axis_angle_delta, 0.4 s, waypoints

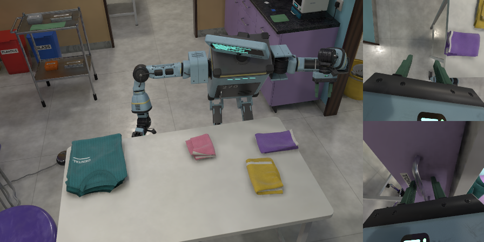R 394 -652 700, 95 -25 -20, 21 4 98, 38. L 423 384 1028, 37 -3 -93, -9 -100 0, 55. Base. Camera 1879 -402 2172, -76 2 -65, 6 100 -5

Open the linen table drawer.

right position: 0.2 -0.1 0.0; rotation: 0.82 0.41 -0.40 0.5; gripper: 3.3
left position: 0.1 0.0 0.0; rotation: 0.53 0.55 0.64 0.1
base: 0.0 0.0 0.0
